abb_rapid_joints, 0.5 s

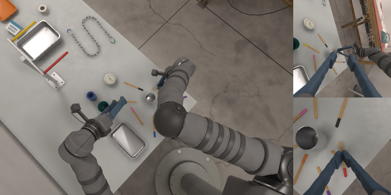R joints 105 -8 133 107 85 69 28, 490 -422 833, 28 16 -95, 50 -87 0, 0. L joints 68 -9 -38 59 -134 100 -19, 596 -222 1081, -9 -78 -62, -60 -46 66, 32. Camera 432 -126 1881, 9 -20 -98, -91 -42 0
T_ROB_R: MoveAbsJ [105.5,-7.7,132.8,107.5,84.6,68.9,28.0], vmax, fine, tool0;
T_ROB_R: g_MoveTo 0.0;
T_ROB_L: MoveAbsJ [67.9,-8.6,-38.5,59.4,-134.3,99.5,-19.2], vmax, fine, tool0;
T_ROB_L: g_MoveTo 31.7;

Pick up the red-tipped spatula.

T_ROB_R: MoveAbsJ [104.1,-7.5,133.2,106.9,86.3,69.0,27.6], vmax, fine, tool0;
